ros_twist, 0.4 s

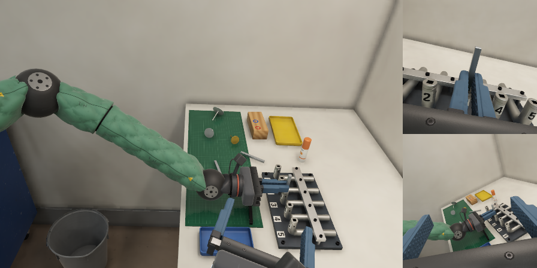R 558 -460 357, 96 25 -7, 24 -96 -13, 110. L 926 -402 89, 55 -84 0, -84 -55 0, 7. Camera 231 -529 750, 69 41 -60, 54 -84 5

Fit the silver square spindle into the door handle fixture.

right_twist: {linear: {x: -0.001, y: 0.000, z: 0.001}, angular: {x: 0.00, y: 0.00, z: 0.00}}
right_gripper: {position: 0.110}
left_twist: {linear: {x: -0.003, y: 0.001, z: -0.010}, angular: {x: 0.00, y: 0.00, z: 0.00}}
left_gripper: {position: 0.000}
